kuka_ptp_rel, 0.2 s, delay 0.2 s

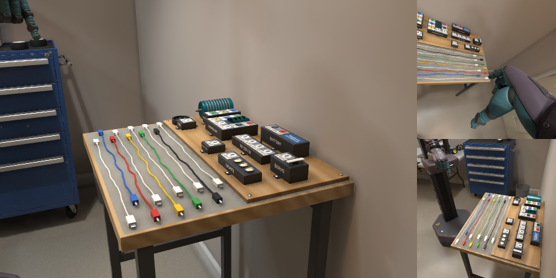R joints 35 9 21 112 14 24 -25, 513 -76 1130, 0 0 -100, 100 0 0, 72, tips 15 -12 123, 15 106 124, 6 44 75, -10 40 66, -21 39 60. Torso joints 751. Base. Camera 1049 -744 1190, -21 92 -34, 98 21 -2

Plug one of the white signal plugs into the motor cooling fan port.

PTP_REL {A1 -0.03, A2 -0.01, A3 -0.01, A4 0.01, A5 -0.04, A6 -0.01, A7 0.06}
GRIP(71.7)
SET_base({forward 38.1, left -40.3, turn_left 4.89})
